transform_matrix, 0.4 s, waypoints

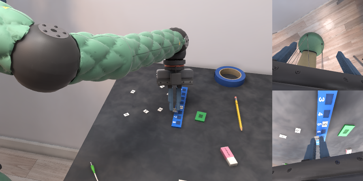R 773 -578 795, -26 -37 -89, 81 -58 1, 11. L 443 -34 1064, 0 0 -100, 0 -100 0, 110. Camera 254 -1096 1390, 47 66 -59, 81 -59 -2
right matrix: 0.520 0.814 -0.260 0.773 0.724 -0.581 -0.372 -0.578 -0.453 0.005 -0.891 0.795; gripper: 0.011
left matrix: 1.000 0.002 -0.004 0.443 0.002 -1.000 0.003 -0.034 -0.004 -0.003 -1.000 1.064; gripper: 0.110

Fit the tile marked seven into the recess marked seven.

right matrix: 0.688 0.639 -0.345 0.772 0.572 -0.769 -0.285 -0.601 -0.447 -0.002 -0.894 0.788; gripper: 0.000
left matrix: 1.000 0.002 -0.003 0.443 0.002 -1.000 0.002 -0.034 -0.003 -0.002 -1.000 1.064
